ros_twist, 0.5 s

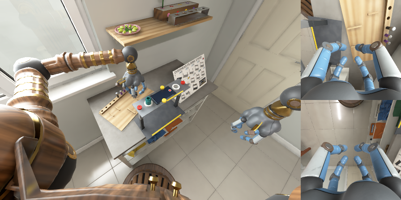R 426 -409 250, 0 0 -100, 100 2 0, 38, tips 0 -29 179, 28 0 179, 0 29 178, -28 0 179. L 597 227 226, -1 0 -100, -18 98 0, 45, tips 0 32 179, 32 0 179, 0 -32 179, -32 0 179. Base. Camera 109 15 808, 60 13 -79, 21 -98 0

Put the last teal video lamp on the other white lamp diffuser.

right_twist: {linear: {x: 0.000, y: 0.000, z: 0.000}, angular: {x: 0.00, y: 0.00, z: 0.00}}
right_gripper: {position: 0.038}
right_thumb: {thumb_x: 0.000, thumb_y: 0.000, thumb_z: 0.000}
right_index: {index_x: 0.000, index_y: 0.000, index_z: 0.000}
right_middle: {middle_x: 0.000, middle_y: 0.000, middle_z: 0.000}
right_ring: {ring_x: 0.000, ring_y: 0.000, ring_z: 0.000}
left_twist: {linear: {x: 0.135, y: 0.082, z: -0.150}, angular: {x: 0.00, y: 0.00, z: -0.10}}
left_gripper: {position: 0.045}
left_thumb: {thumb_x: 0.000, thumb_y: 0.000, thumb_z: 0.000}
left_index: {index_x: 0.000, index_y: 0.000, index_z: 0.000}
left_middle: {middle_x: 0.000, middle_y: 0.000, middle_z: 0.000}
left_ring: {ring_x: 0.000, ring_y: 0.000, ring_z: 0.000}
cmd_vel: {linear: {x: 0.000, y: 0.000}, angular: {z: 0.000}}
